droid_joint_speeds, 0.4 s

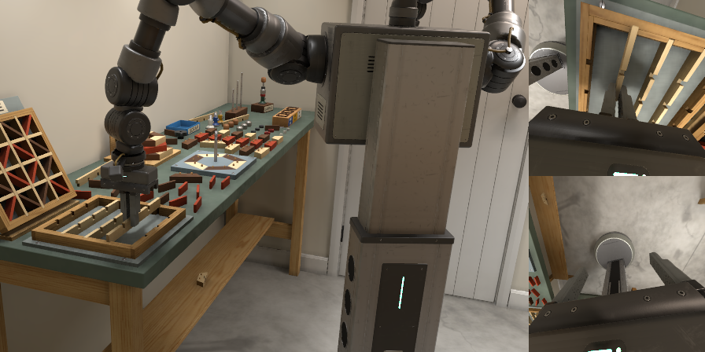R joints 134 21 -99 129 -67 36 -157, 367 -120 303, 0 0 -100, 0 -100 0, 110. L joints 48 141 -134 114 -13 9 33, -147 608 45, 2 0 -100, 36 93 0, 7. Torso joints 774. Base. Camera -1253 425 505, 95 -9 -30, -8 -100 5

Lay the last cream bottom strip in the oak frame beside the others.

[0.00, 0.00, 0.00, 0.00, 0.00, 0.00, 0.00, 0.00, 0.02, -0.02, -0.02, 0.02, 0.00, -0.07, -0.02, 1.00, 0.000, 0.000, 0.000, 0.000]
